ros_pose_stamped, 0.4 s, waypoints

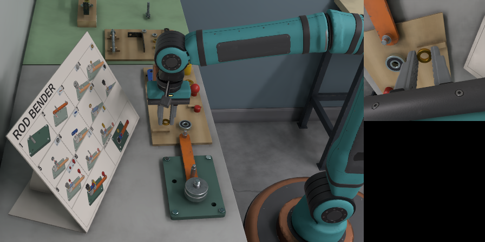R 606 59 60, 0 0 -100, 97 25 0, 21. Camera 517 1015 899, 4 -75 -66, -99 -12 9
pose: {position: {x: 0.6062, y: 0.0589, z: 0.0600}, orientation: {x: 0.611, y: 0.791, z: -0.001, w: 0.002}}
gripper: {position: 0.0208}

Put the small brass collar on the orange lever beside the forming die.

pose: {position: {x: 0.5222, y: 0.1998, z: 0.1005}, orientation: {x: 0.611, y: 0.792, z: -0.001, w: 0.001}}
gripper: {position: 0.0094}
